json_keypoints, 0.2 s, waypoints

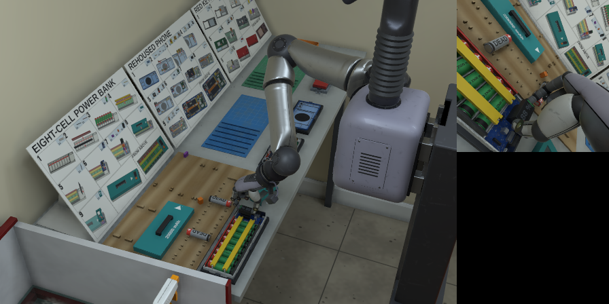R 346 1 45, 0 0 -100, 100 0 0, 18, tips 13 17 104, 12 59 105, 5 38 53, -8 37 46. Base. Camera -64 1010 1065, 33 -72 -61, -92 -40 -1
{"arm": {"points": [345.7, 1.4, 164.7, 326.8, 1.3, 44.6, 365.3, 1.3, 44.8], "thumb": [13.0, 17.3, 104.2], "index": [12.2, 58.9, 105.2], "middle": [5.3, 37.9, 52.7], "ring": [-8.4, 36.5, 46.3]}, "base": [0.0, 0.0, 0.000]}

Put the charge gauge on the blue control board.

{"arm": {"points": [346.4, 2.8, 160.2, 335.1, 1.4, 40.2, 358.0, 2.1, 40.2], "thumb": [14.4, 28.3, 101.9], "index": [13.8, 47.3, 102.4], "ring": [-8.4, 36.6, 46.3]}, "base": [0.8, -0.1, 0.000]}
